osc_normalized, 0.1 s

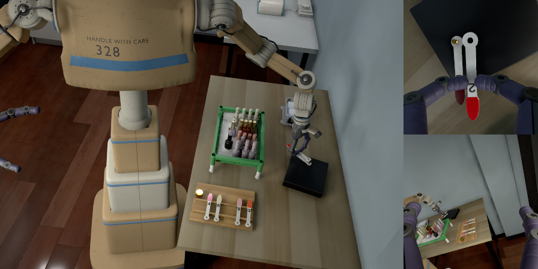R 427 -246 478, 23 97 -7, 87 -24 -43, 126, tips 0 -74 146, 0 74 147. L 148 635 68, 18 12 -98, 56 -83 0, 6, tips 0 13 130, 0 -10 131. Base. Camera 1113 33 1123, -71 15 -69, 14 99 7

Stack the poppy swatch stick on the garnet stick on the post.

[0.000, 0.000, 0.000, 0.000, 0.000, 0.000, -1.00, 0.000, 0.000, 0.000, 0.000, 0.000, 0.000, -0.020, 0.032, -0.002, 0.000, 0.000, 0.000, 1.00, 0.000, 0.000, 0.000, 0.000, 0.000, 0.000, 0.000, 0.000, 0.000]
